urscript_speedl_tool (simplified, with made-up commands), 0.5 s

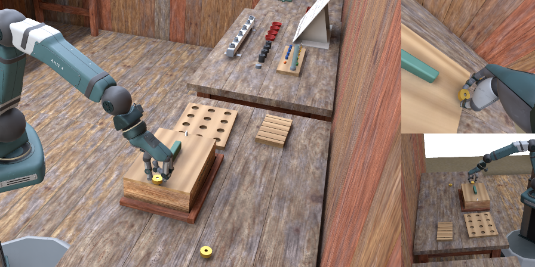R -72 754 955, 0 100 0, 89 0 -45, 12, tips 7 28 125, 21 64 126, 6 45 69. Base. Camera 858, 3 54 84, 100 -6 0

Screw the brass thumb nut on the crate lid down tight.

speedl(in_tool([0.000, 0.000, 0.000, 0.00, 0.00, 0.00]), a=5)
rq_move(203)
set_thumb([0.003, -0.028, 0.003])
set_index([-0.009, 0.028, 0.005])
set_middle([0.000, 0.000, 0.000])
set_base([0.000, 0.000, 0.000])
